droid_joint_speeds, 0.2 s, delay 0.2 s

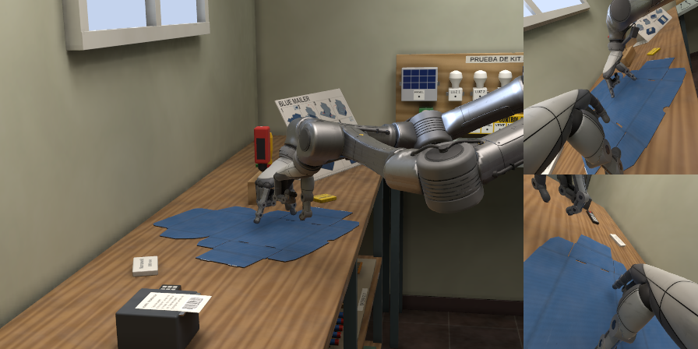R joints 58 21 -34 59 58 -63 -15, 821 -99 43, -1 2 -100, 69 72 1, 73, tips 9 -10 133, 17 111 135, 6 47 81, -11 44 71. L joints 56 46 -55 97 63 -51 13, 731 109 107, 7 -10 -99, -68 72 -12, 31, tips 14 -17 125, 16 -81 124, 7 -47 80, -11 -44 71. Torso joints 720. Base. Camera 423 1776 566, 22 -95 -21, -98 -22 -3

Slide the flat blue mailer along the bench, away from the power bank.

[-0.01, 0.01, 0.00, 0.03, -0.01, -0.01, 0.02, 0.30, 0.000, 0.000, 0.000, 0.000, 0.000, 0.000, 0.000, 0.000, 0.000, 0.000, 0.000, 0.000, 0.02, -0.20, 0.03, -0.56, 0.63, 0.04, -1.05, 0.80, -0.002, -0.020, -0.002, 0.006, 0.032, -0.010, 0.000, 0.000, 0.000, 0.000, 0.000, -0.005, 0.000, 0.000, 0.000, 0.00]
